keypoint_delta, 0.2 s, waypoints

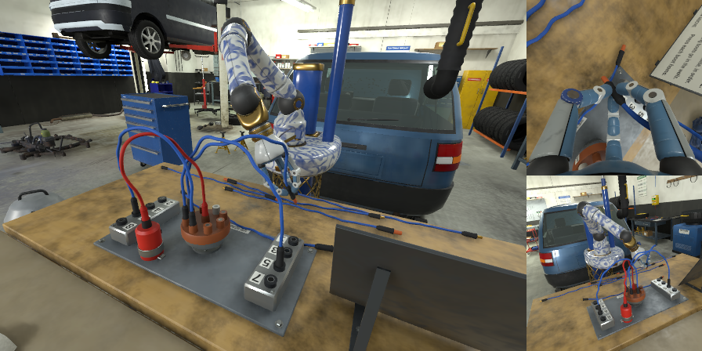R 76 276 556, 47 86 -21, -20 -13 -97, 9, tips 0 -12 145, 12 5 146, -11 5 145. Base. Camera 432, 1 39 92, 100 -3 0

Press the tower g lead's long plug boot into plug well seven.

R476500470486503480498499497t500507497i483494490m516494491
